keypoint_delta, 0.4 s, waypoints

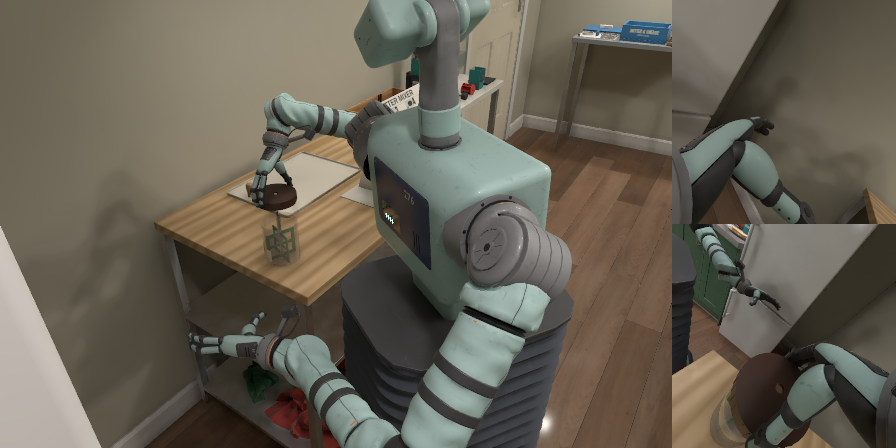R -171 595 1098, 13 99 -10, -61 0 -79, 81, tips 12 -16 100, 18 92 103, 4 92 105. L -242 690 752, -43 14 89, 90 0 43, 81, tips 13 32 89, 18 -110 90, 3 -111 91. Base. Camera 779, -2 53 85, 100 4 0

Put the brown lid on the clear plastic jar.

R500500500500500500500500500t500508502i499490503m500491501 L499467500t500500500i500500501m500501501 B500500500
